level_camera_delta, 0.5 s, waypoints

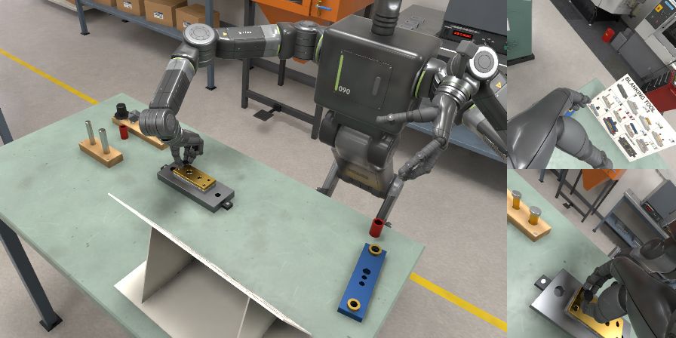R -169 745 938, 0 100 0, 52 0 86, 17, tips 15 29 125, 24 61 126, 6 61 126, -10 40 66, -22 39 59. L 292 447 635, -88 47 -4, -25 -40 88, 96, tips 15 12 123, 21 -106 124, 4 -106 125, -13 -107 122, -28 -104 102. Base. Camera 816, 3 63 77, 100 -5 0

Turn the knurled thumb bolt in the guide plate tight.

R500501500500589500483t502519493i498490496m499491496r500500495l501500497 L500500500500500500500 B500500500
